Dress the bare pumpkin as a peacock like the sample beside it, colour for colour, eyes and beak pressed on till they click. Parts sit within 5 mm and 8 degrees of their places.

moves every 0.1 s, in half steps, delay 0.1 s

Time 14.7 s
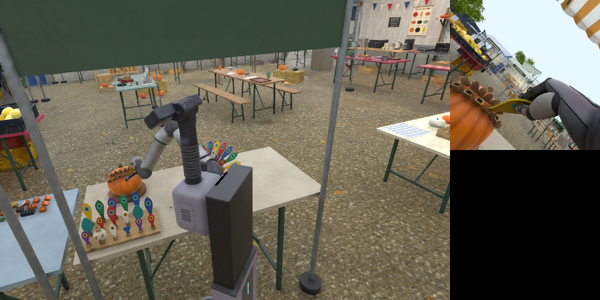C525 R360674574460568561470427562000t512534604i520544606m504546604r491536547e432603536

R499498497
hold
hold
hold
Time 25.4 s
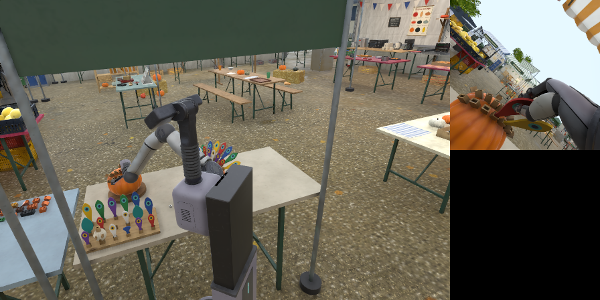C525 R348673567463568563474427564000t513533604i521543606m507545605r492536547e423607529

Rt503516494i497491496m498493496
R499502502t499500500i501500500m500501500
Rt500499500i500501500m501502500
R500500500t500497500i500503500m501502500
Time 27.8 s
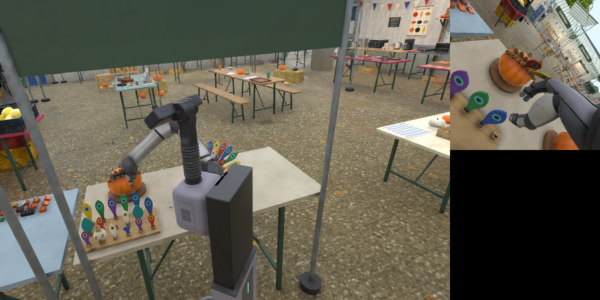C525 R366684539498600502466497594036t513515604i520563605m506563605r492534555e436602538

R504536493495500497500
R502518497
hold
hold
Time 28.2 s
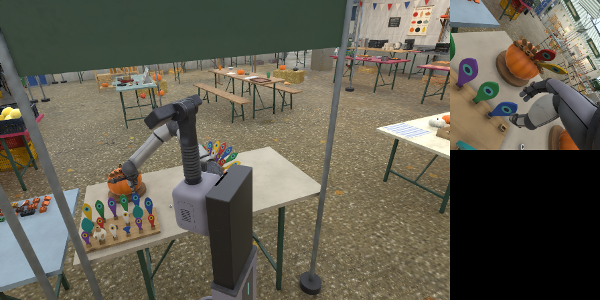C525 R367689538500600500466500594036t513515604i520563605m506563605r492534555e435604539

hold
hold
R502510497t500505500i500495500m500495500
R502524497
R502542497i500495500m500495500
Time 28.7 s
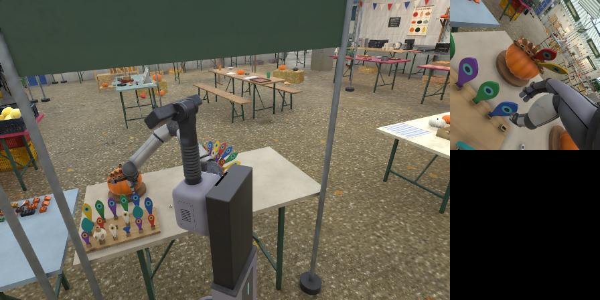C525 R367690538500600500466500594029t513519604i520560605m506560605r492534555e434604538

R500554496t500504500i500495500m500495500
R499552497i500496500m500496500
R501540498t500504500i500495500m500495500e481522504
R501522498t500504500i500495500m500495500
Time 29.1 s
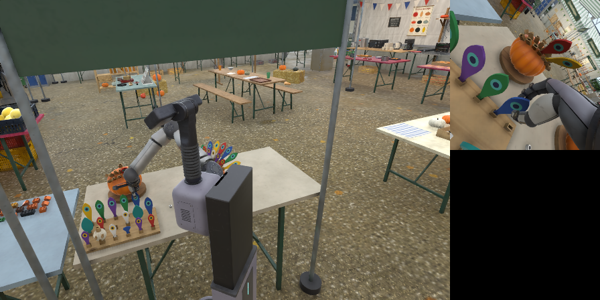C525 R367699538500600500466500594019t513522604i520554605m506554605r492534555e430608538

Rt500504500i500495500m500495500
Rt500504500i500495500m500495500
Rt500504500i500495500m500495500
Rt500504500i500495500m500495500
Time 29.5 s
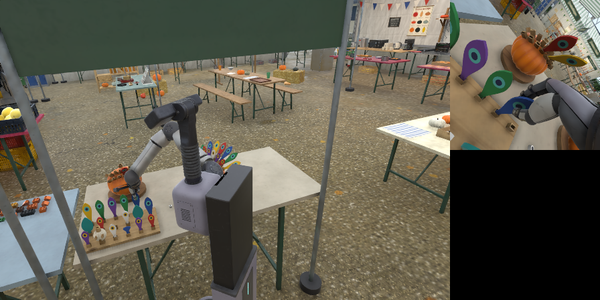C525 R367700538500600500466500594008t513527604i520548605m506548605r492534555e429609539

Rt500504500i500495500m500495500
Rt500504500i500495500m500495500
Rt500505499i499497499m499498499
Rt502518492i497492495m499493495r500500498
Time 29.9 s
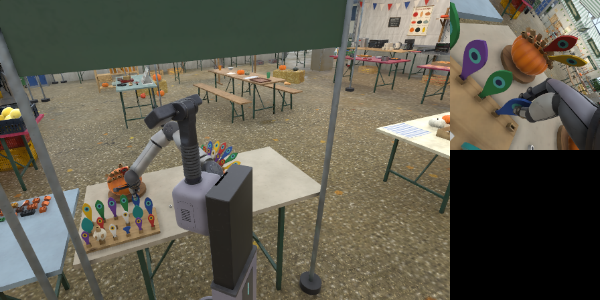C525 R367700538500600500466500594002t513529605i520544606m506544606r492534555e429609539

Rt504529484i496486492m498487491
Rt504532482i496485491m498485491r500500497
R499496497i497483491
R499484497r500500498
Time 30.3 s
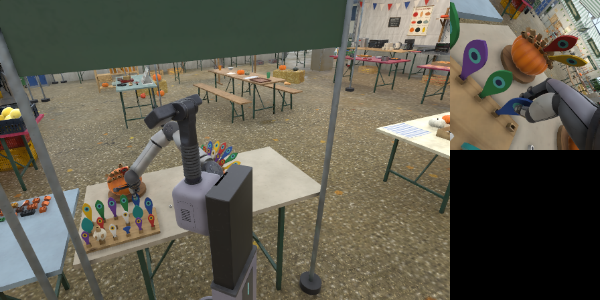C525 R367700538500600500466500594000t513532604i520544605m506544604r492534553e429609539

R499468497i496484492m498485491r500500498
R498444499503500499500r500500498
R493424500507500500500
R472406503522498502500i497483491r500500498e509468470
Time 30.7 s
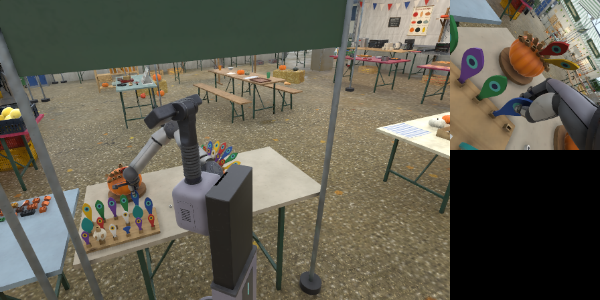C525 R366694538500600501466499594000t513532603i519544605m505543605r492534550e431607538

R448398507538498503500e487472449
R427400511554496504500
R415410515564496503500t504530484r500501499
R411422517568494505500
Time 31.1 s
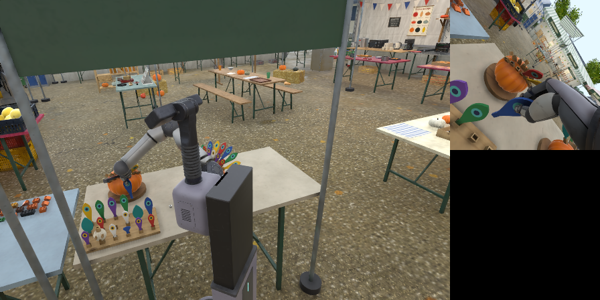C525 R357677541498597524465477591000t513532603i519544605m505543604r492534549e430602531

R412434520568494505500
R417448526562494506500r500501499
R429466531556496505500e446550451
R445486534542496505500
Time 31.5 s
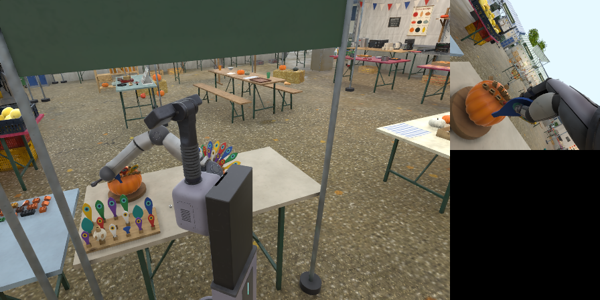C525 R340665547494578562463441572000t513532604i519544605m505543604r492535548e417607514

R463504536528498504500
R480514532515498502500
R491516522
R498512515t503529483r500501499
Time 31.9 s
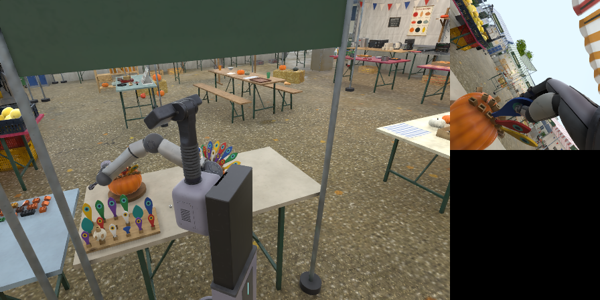C525 R335666553493570571463432563000t513532604i519544605m505543604r492535547e413612513

R499508509502500501500
R501504506
hold
hold
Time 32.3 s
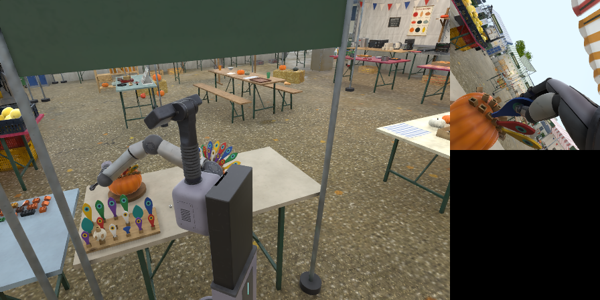C525 R335668555493569572464431562000t513532603i519544605m505543605r492536546e412614513

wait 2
Rt502529484
hold
R501502503502496497500
R501506506504494493500
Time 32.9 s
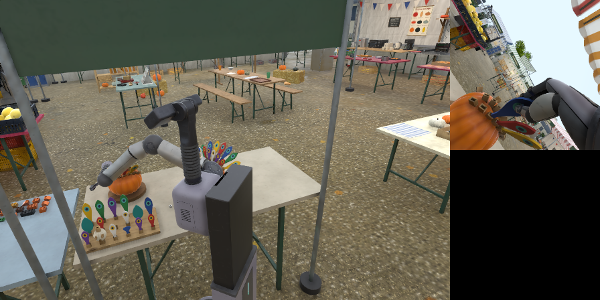C525 R335668555493569572463431562000t512532603i519544605m505543605r492536546e412614513

R500508507505492492500
R500508507505492492500
R500508507
R500508507502496497500
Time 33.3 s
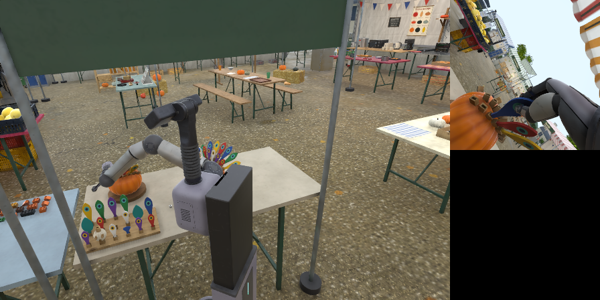C525 R335670557492567574457431559000t512532603i519544605m505543605r492536546e412615514

R501508510
R499508509
R499508509
R500508507
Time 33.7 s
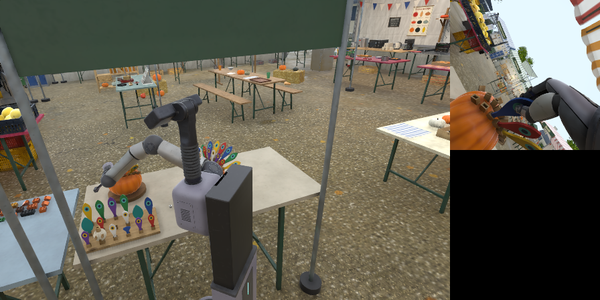C525 R335671558492567574456431558000t512532603i519544605m505543605r492536546e412616515

R500508507
R502508508
R502508508
R502508508
